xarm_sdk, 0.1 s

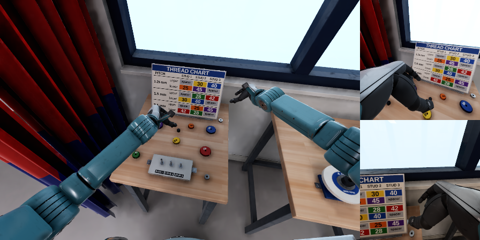R 679 -302 956, 41 51 -76, 78 -62 0, 28, tips 15 17 124, 15 76 126, 6 43 74. L 568 6 957, 30 -59 -75, -89 -45 0, 41, tips 15 -8 124, 15 -85 125, 6 -44 74. Base. Head -4 50. Camera 108 -5 1493, 64 -4 -77, -7 -100 0
right.set_servo_cartesian([679.3, -302.2, 956.3, 180.0, -40.8, 51.6])
right.set_gripper_position(246)
right.move_thumb(14.8, 17.1, 124.1)
right.move_index(15.1, 76.3, 125.5)
right.move_middle(6.1, 43.4, 74.4)
left.set_servo_cartesian([568.5, 6.0, 957.4, -180.0, -41.0, -63.3])
left.set_gripper_position(366)
left.move_thumb(15.3, -8.1, 124.4)
left.move_index(14.7, -85.4, 125.2)
left.move_middle(6.3, -43.6, 74.4)
base.move(0.0, 0.0, 0.0)
head.move(-4.0, 50.0)

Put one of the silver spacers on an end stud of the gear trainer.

right.set_servo_cartesian([679.3, -302.1, 937.3, 179.9, -40.9, 51.6])
right.move_thumb(14.9, 17.0, 124.5)
right.move_index(15.0, 76.4, 125.5)
right.move_middle(6.0, 43.5, 74.1)
left.set_servo_cartesian([568.4, 6.0, 938.4, -180.5, -40.8, -63.0])
left.set_gripper_position(368)
left.move_thumb(15.4, -8.8, 124.4)
left.move_index(14.7, -85.6, 125.2)
left.move_middle(6.3, -43.6, 74.1)
base.move(0.0, -0.1, 0.0)
